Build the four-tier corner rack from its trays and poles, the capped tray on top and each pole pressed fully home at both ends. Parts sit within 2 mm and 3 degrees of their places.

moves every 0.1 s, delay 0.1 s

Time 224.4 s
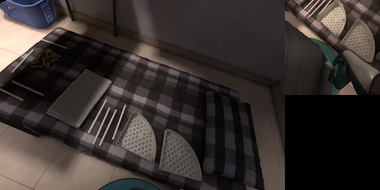C559 R556671217462573443498561579001t518536605i519558607m506545563r491542557l480538554e604574165 E484531

R500484550512493498500
R496482551513494499500
R492481552513496501500
R489481551513497503500
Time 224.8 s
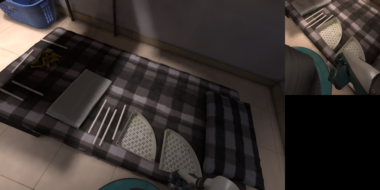C559 R555665238467582454492546588001t518536605i519558607m506545563r491542557l480538554e611577177 E484531

R487480552513498505500
R486480550512499506500
R485480550511500507500
R485481549511502508500
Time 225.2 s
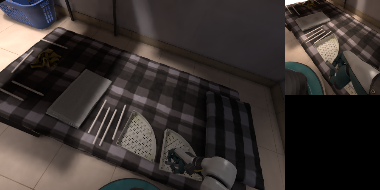C559 R550657261461586467487530594001t518536605i519558607m506545563r491542557l480538554e615581190 E484531

R485482550511503510500
R487482551510503511500
R490484552509504512500
R493487552509505513500
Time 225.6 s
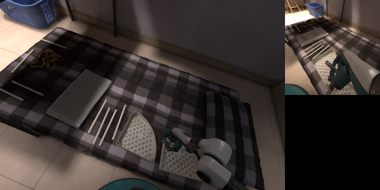C559 R545651282448583481487514598001t518536605i519558607m506545563r491542557l480538554e613588199 E484531

R496491553509507513500
R499496552508507512500
R501507543507507511500
R502518531505505508500
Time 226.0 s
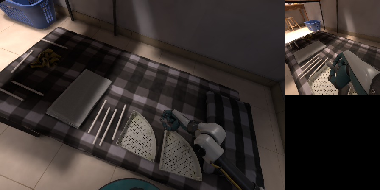C559 R543650304433574495495502600001t518536605i519558607m506545563r491542557l480538554e606599207 E484531

R502523517503504504500
R501521508502502501500
R500512501501501500500
hold
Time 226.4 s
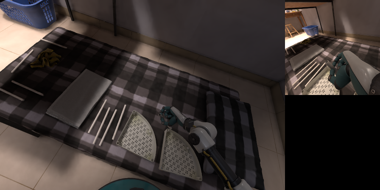C559 R544658309429571500498499600001t518536605i519558607m506545563r491542557l480538554e598606208 E484531

R500499499
hold
hold
R499502499
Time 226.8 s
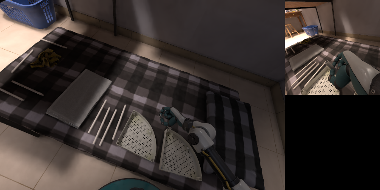C559 R544658309430571500498498600001t518536605i519558607m506545563r491542557l480538554e598607208 E484531

R497506499500500501500
R497508499
R498508499
R499507499
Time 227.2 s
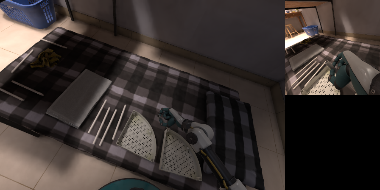C559 R543662309429570500499499600001t518536605i519558607m506545563r491542557l480538554e595609208 E484531

R499506499
R500504500
R499502500
R498501500
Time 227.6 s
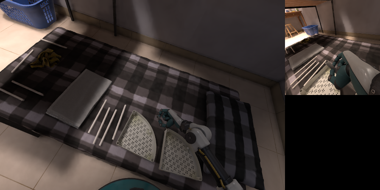C559 R543664309429570500498498600001t518536605i519558607m506545563r491542557l480538554e594610208 E484531

R497500499
R496499499
hold
R504496499500500504500
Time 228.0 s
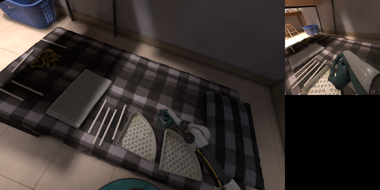C559 R542665309429570500498499600001t518536605i519558607m506545563r491542557l480538554e592611208 E484531

R511493499500500508500
R518492499499500510500
R520491500500500511500
R521491500500500511500
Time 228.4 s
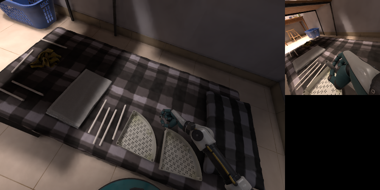C559 R548662309420560500499499600001t518536605i519558607m506545563r491542557l480538554e603603212 E484531

R520492500500500511500
R520492500499500511500
R522493500499500512500
R522494500500500512500
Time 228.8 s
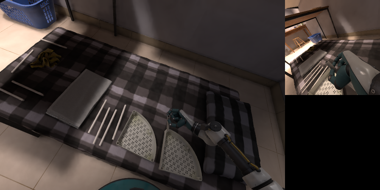C559 R556660309412547500499499600001t518536605i519558607m506545563r491542557l480538554e610595218 E484531

R520495500500500511500
R518496499500500510500
R517497499500500510500
R515498499500500509500
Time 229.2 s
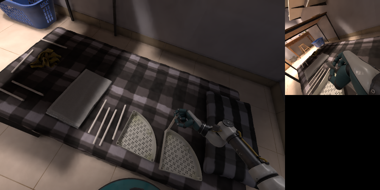C559 R564658309406534500500498600001t518536605i519558607m506545563r491542557l480538554e610595221 E484531

R513499499500500508500
R510500499500500506500
R507500499500499504500
R503500498
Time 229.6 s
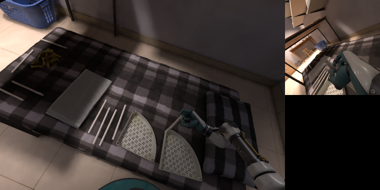C559 R569658309403526500500498600001t518536605i519558607m506545563r491542557l480538554e608597224 E484531

hold
hold
hold
R499502498500500500500
R500505498
